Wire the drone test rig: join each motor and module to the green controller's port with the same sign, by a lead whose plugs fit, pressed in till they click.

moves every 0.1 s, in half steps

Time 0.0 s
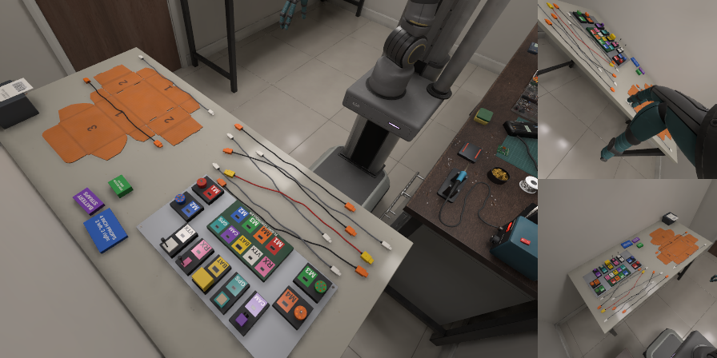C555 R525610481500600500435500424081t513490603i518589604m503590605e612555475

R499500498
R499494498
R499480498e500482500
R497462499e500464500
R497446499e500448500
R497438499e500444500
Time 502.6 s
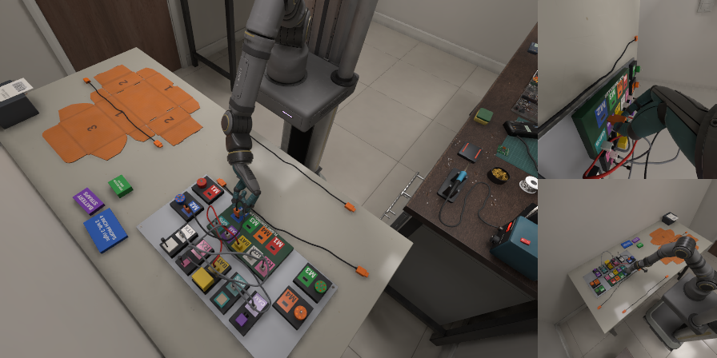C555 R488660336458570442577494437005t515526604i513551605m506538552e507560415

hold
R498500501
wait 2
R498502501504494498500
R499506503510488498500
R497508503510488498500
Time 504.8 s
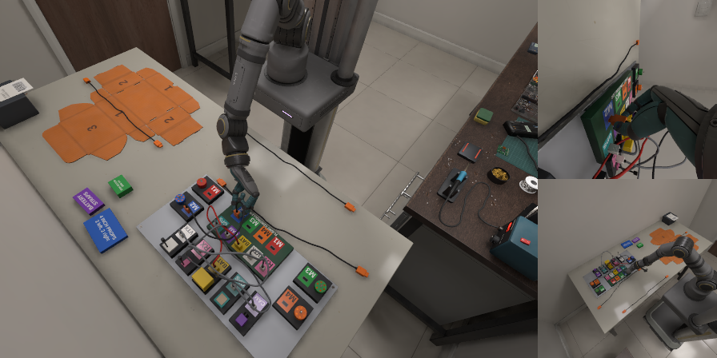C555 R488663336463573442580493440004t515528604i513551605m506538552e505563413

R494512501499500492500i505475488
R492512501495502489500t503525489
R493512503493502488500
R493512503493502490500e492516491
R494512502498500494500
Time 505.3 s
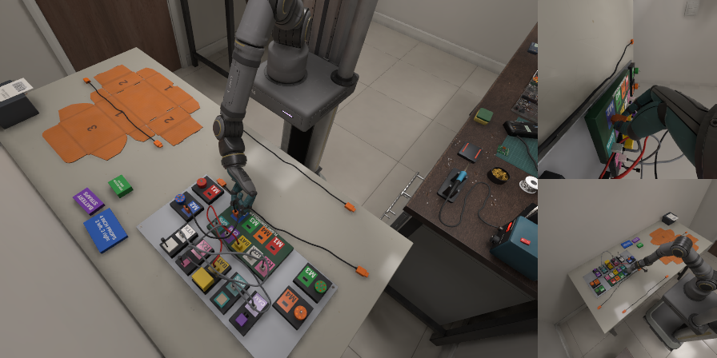C555 R487664336468573440578485440004t515528604i513551605m506538552e503565413

R497510499503500501500
R501510497508500508500
R502510495513500514500
R502510495513500514500
R502508495511500510500
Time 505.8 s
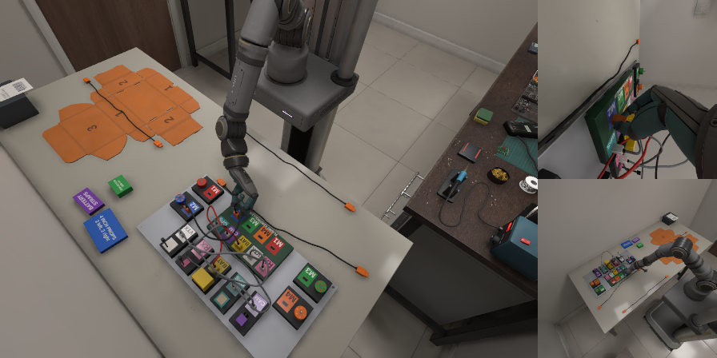C555 R487664336463574443579493439004t515528604i513551605m506538552e505564412

R499508498503500503500
R496508502498500494500
R493508505491500489500
R492508506489500485500
R493508503491500489500
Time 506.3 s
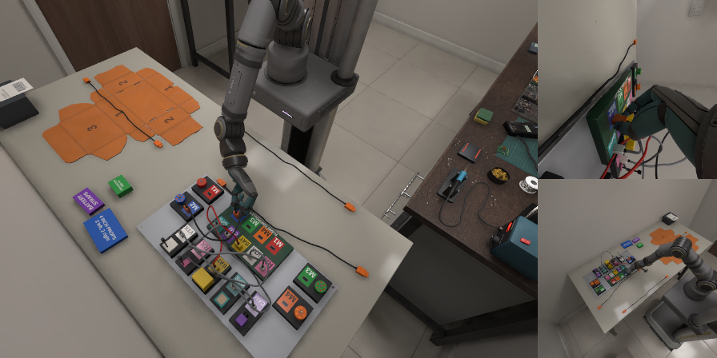C555 R487664336467573441579487440003t515528604i513551605m506538552e504565412

R494508502498500494500
R497508499503500503500
R499506498508502508500
R499506498508502508500
hold
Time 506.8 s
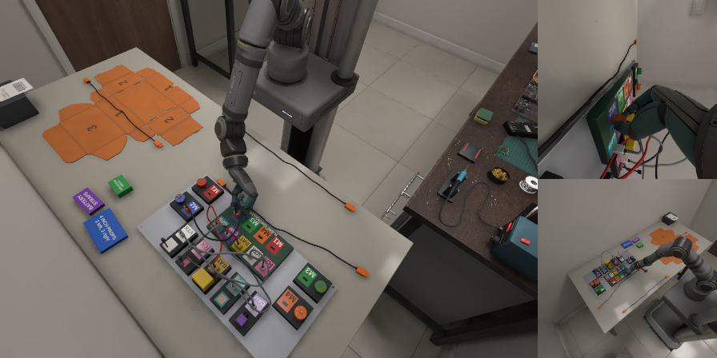C555 R487664336465574442579490439003t515528604i513551605m506538552e504565412

hold
hold
R497508499503500503500t505525488i506473486
R497510499504500505500t505526488i506472486
R497512499507500506500
R497514499507500506500
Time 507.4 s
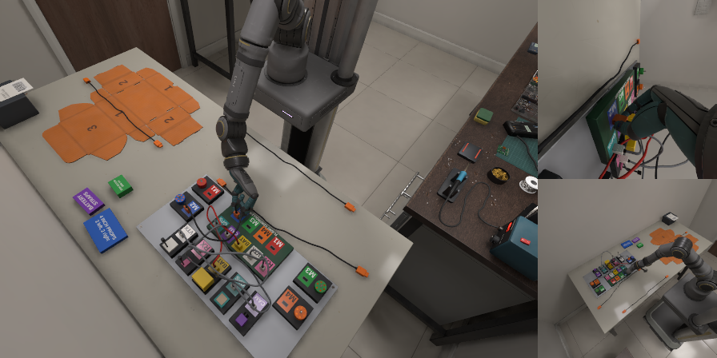C555 R487665336463574443579493439003t515528604i513551605m506538552e505564412

R497514499507500506500
R496516500507500506500
hold
hold
hold
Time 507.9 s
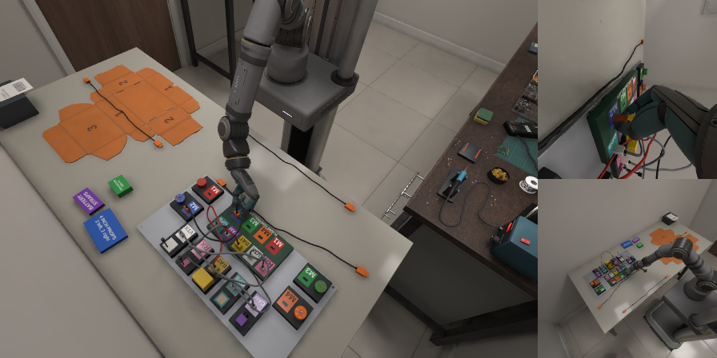C555 R488665336461574445579497439003t515528604i513551605m506538552e506564412

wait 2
R497506499
R498500501t504520492i504478490
Rt501507498i501492498
Rt499500500i500501500
R498502501t499499500i499501500
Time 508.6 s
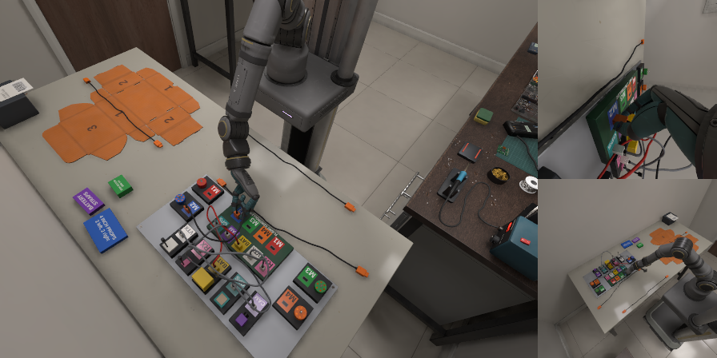C555 R488665336461575446579497439006t515527604i513553606m506538552e506563413

Rt500498500i500501500
Rt500498500i500501500
Rt500497500i500503500
hold
Rm500499502
Rt499499500m500499505
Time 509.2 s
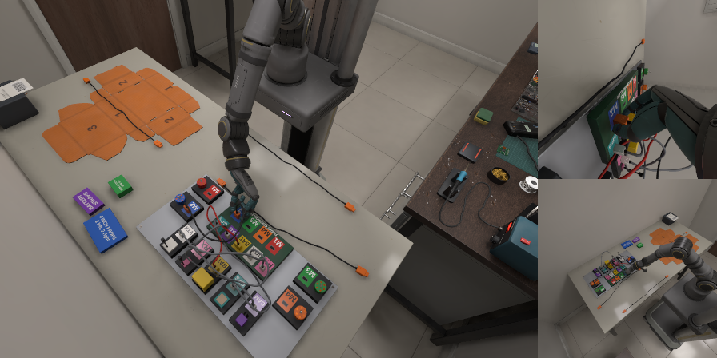C555 R488665336461575446579498439011t514523604i513557606m506537553e506563413

hold
R502494504t499499501m500500505
R503490507
R509482516t499499500
R517474523m499500502
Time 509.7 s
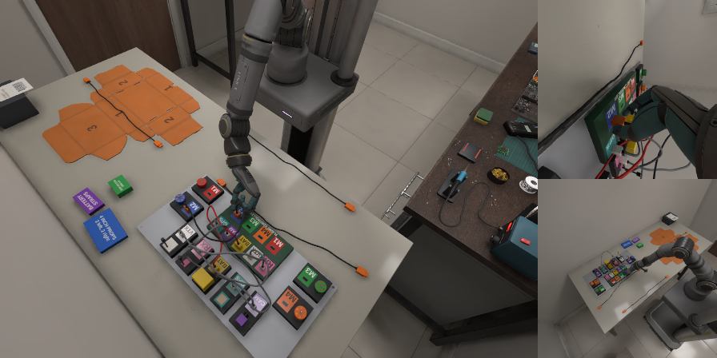C555 R489663337461575446579498439012t513522604i513557606m506537559e506562414

R532456543
R549440562501502497500m500500502
R567428574503510488500m500500502
R577428573506520478500
R579438562507532466500
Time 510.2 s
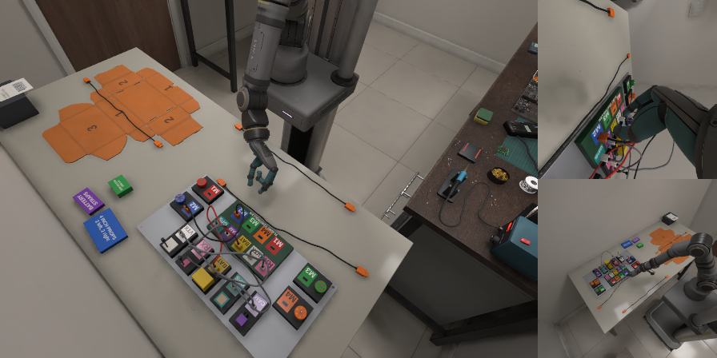C555 R501651350463578450574493433012t513522604i513557606m505536562e512550427

R575452548508542457500
R567466534507546451500
R560476524506546447500
R557482517506546447500
R556486513506546447500
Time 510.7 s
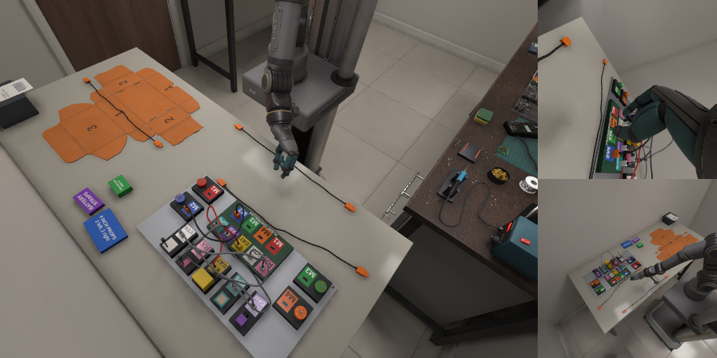C555 R515645357479591464543475413012t513522604i513557606m505536562e517543439

R557492510506546447500
R558496508503546446500
R557500506503544446500
R555502502500544445500
R557506501500544445500
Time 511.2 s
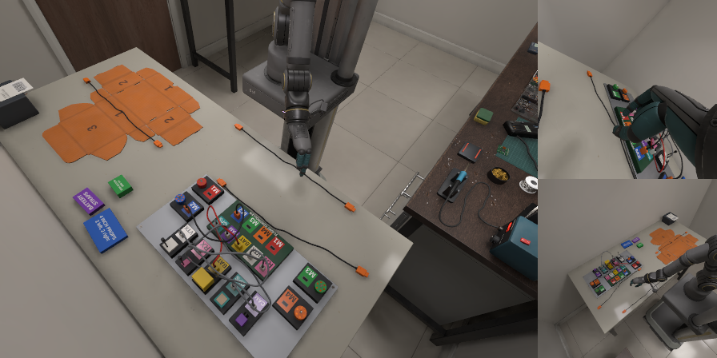C555 R529644358505595468500468405012t513522604i513557606m505536562e520542441

R559510501500544445500
R558516499500544445500
R560520498498544446500
R561526495498544446500
R563530495497544447500
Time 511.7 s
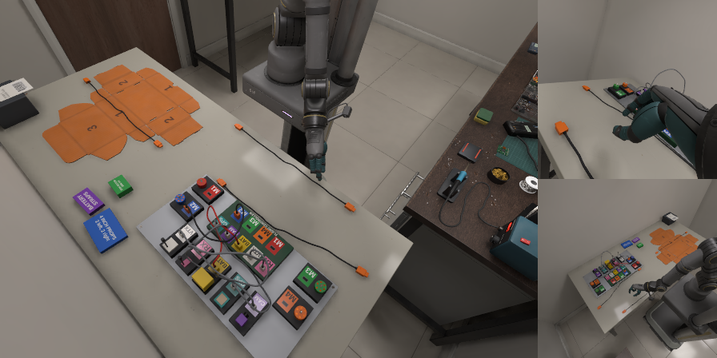C555 R543648358531587462459476412012t513522604i513557606m505536562e524545435

R567540493495546448500e537534438
R566550491495546448500
R560562493495542454500
R550568494494534461500
R533564496495524474500
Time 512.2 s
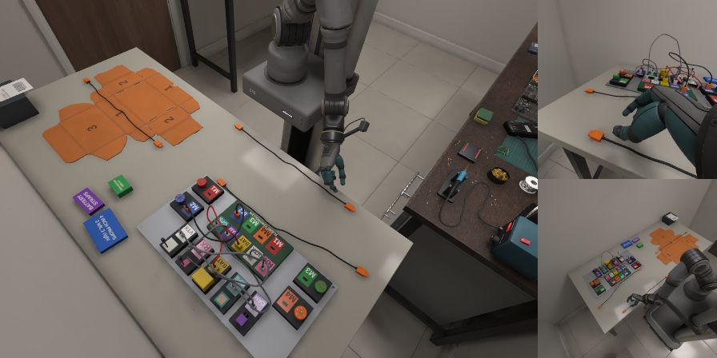C555 R556659356544573448429493430012t513522604i513557606m505536562e531555421

R521554498
R508536499499506494500
R503520501499502498500
hold
R498502501
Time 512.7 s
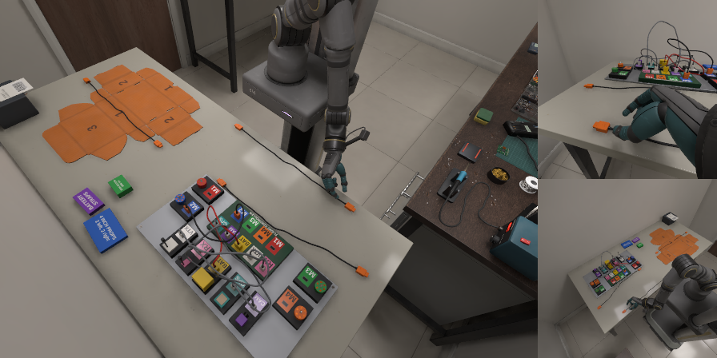C555 R558665355545570445426495433012t513522604i513557606m505536562e534562414

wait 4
R496498500
hold
hold
hold
R503502497
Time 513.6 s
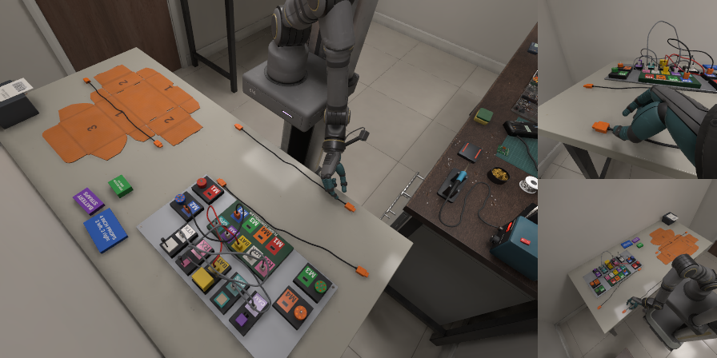C555 R558666355545570445426495433012t513522604i513557606m505536562e534562414

R511506491
R521514482500502500500
R525520476500504500500
R525526476500506500500
R519530479
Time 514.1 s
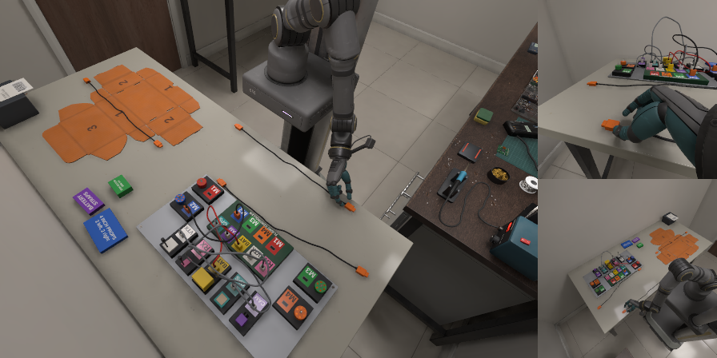C555 R562669351544570444424495435012t513522604i513557606m505536562e536566411

R513526486
R506520493
hold
hold
Rt497499501
Rt497500501i500495500
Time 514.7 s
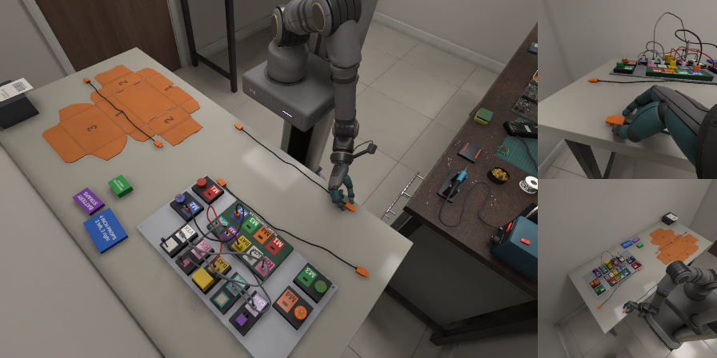C555 R564672350543570443424495435011t515523604i513557606m505536562e538570409

Rt497503501i500493500
Rt497504500
R499506498t497505500i500492500
Rt497506499i501492499
R500506500502500499500t498506498i501493497
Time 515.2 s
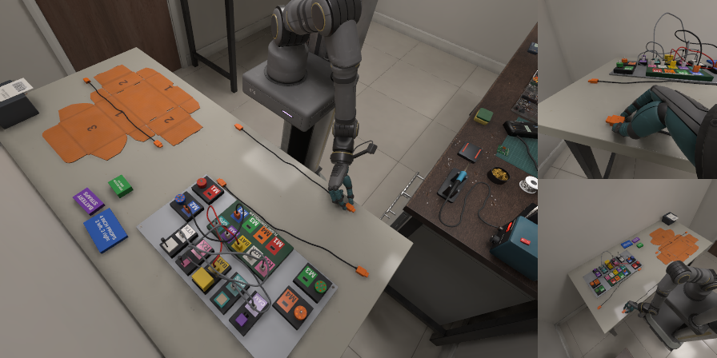C555 R564672350543570443424494435006t515525605i513551607m505536562e538570409

Rt499514495i503486494m500500498
Rt500520492i504480490m500500497
Rt499521492i503479491
Rm500500497
hold
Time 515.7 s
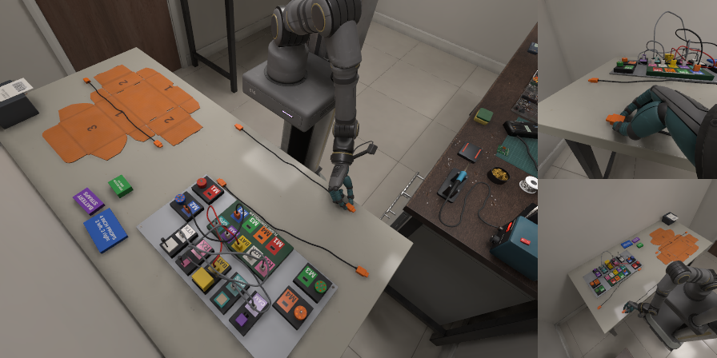C555 R564672350544570444424495435004t516527604i515550606m505537558e538570409

Rt499519493m500500497
hold
hold
R495488498500498504500m500500498
R492468497500494509500
R485432491497484519500
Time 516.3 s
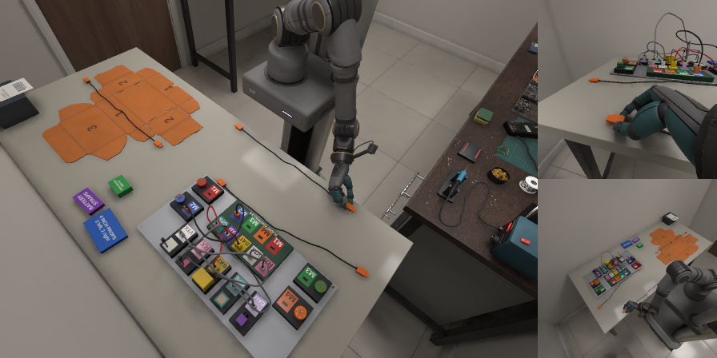C555 R564671349543571444425494434004t515527604i516550606m505537555e538568410

R475402487497474529500t500513496i500484494m500501498
R463390481496464541500t501508498i499489496
R455394476497458549500
R448408477498454555500
R443422474497454558500t501510497i502490497
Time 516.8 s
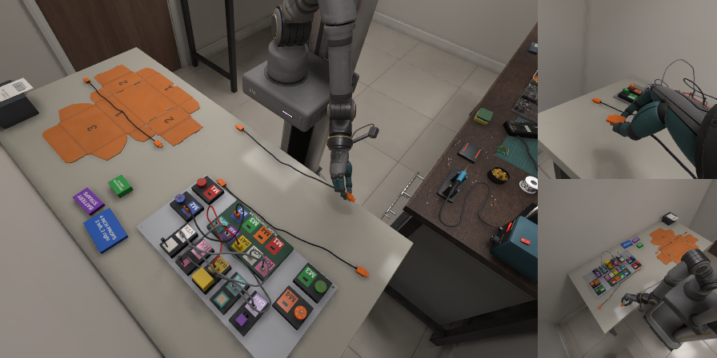C555 R556651346534581453448474418006t515525605i513550606m505538553e531553423

R443436474495456559500
R441448475495456559500t501511497i502489497
R441458475496458561500t500511497
R441466475498458560500t500510497i501490496
R441474475498458560500t500511497i501489496
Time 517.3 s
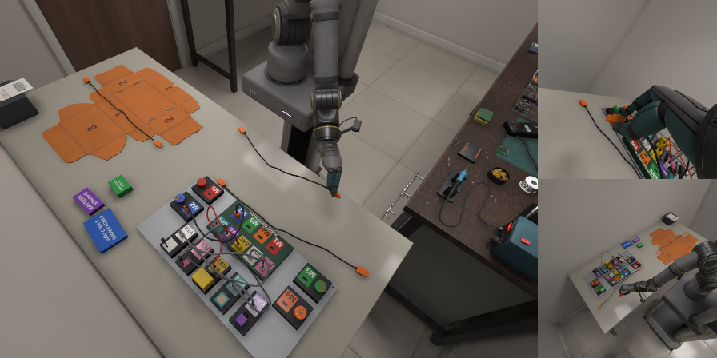C555 R544640340510590458492458410006t515526605i513550606m505538553e526547430

R439480474498458560500t500510497i501490496
R437488475496460561500
R437494475497460563500t500511497i502489497
R435502476497460563500t500513496i502487496
R435510476496460561500t500511497i502489497
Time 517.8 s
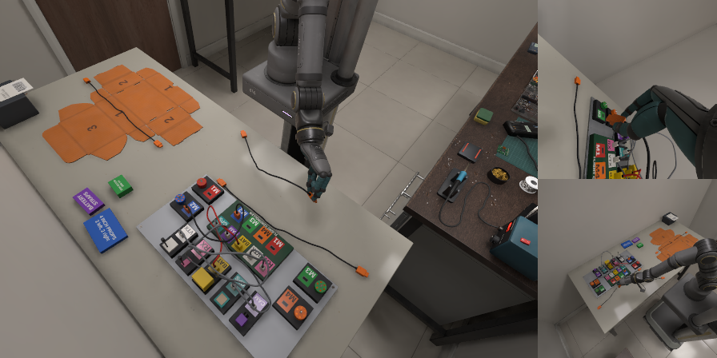C555 R530638335483587455538463415005t516526604i513550606m505538553e523547430

R430518474496460561500t500510498i502490497
R426528471496458561500t500511497i502489496
R420546467497458558500t500510497i501490496
R415564465497460554500t500511496i501489496
R419578463497472538500t500513496i502487496e478560429
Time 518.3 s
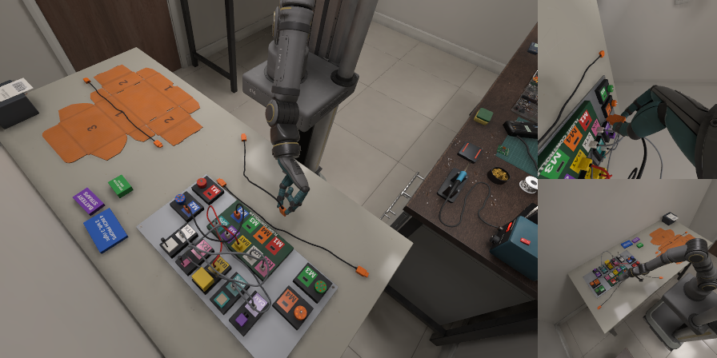C555 R514645328462574444572486433005t516526605i513550605m505538553e518553421

R430584465498484520500t500511497i502489497
R451574471t500512496i502487495
R467558479499498503500t500514495i502485494
R482536488t500513496i502487495
R491520495t500510497i502491497
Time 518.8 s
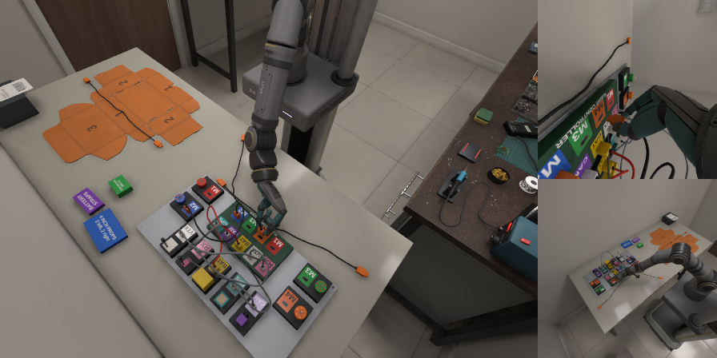C555 R504659322460569440578492438005t516526604i513550605m505538553e515564410

R496508500500500500500
hold
Ri501490497
hold
hold
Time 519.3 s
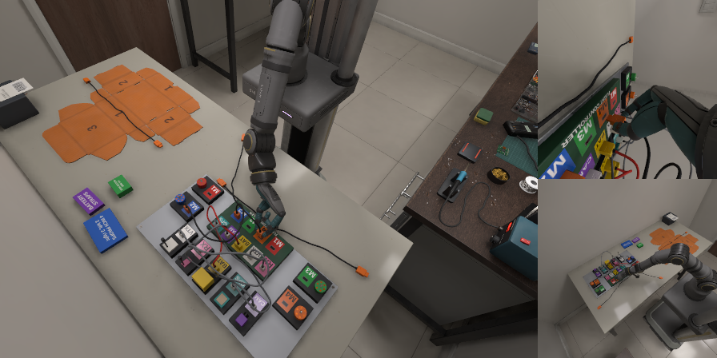C555 R503660322460569440578493438005t516526604i513551606m505538553e515565409

hold
hold
R500500500503496503500
R502502499507494506500
R500504500
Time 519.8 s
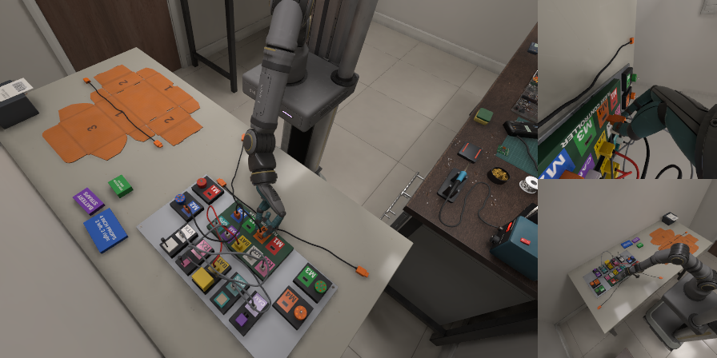C555 R504660322460570441579495439005t516526604i513551606m505538553e514565409

R500506500
R498508501
R498508501
R496508502497502499500
R496506502497504497500
